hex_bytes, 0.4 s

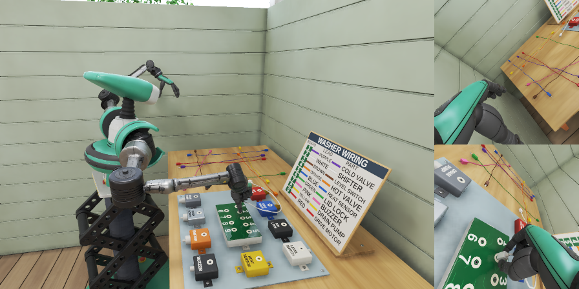R 89 534 839, 18 98 4, 7 -6 100, 3, tips 15 33 124, 16 60 125, 6 44 73, -10 40 65, -21 39 58. L -319 214 1648, 0 100 0, -100 0 -1, 96, tips 15 12 123, 21 -106 124, 4 -106 125, -13 -107 122, -28 -104 102. Base. Camera 594, 0 32 95, 100 0 0

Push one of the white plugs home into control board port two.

7DA8216F889B8017E0E3B7FB7DA8037FB82780580180080D80080080F7FA800810800800800800800800000800800800800800800800800800800800800800800800800800800
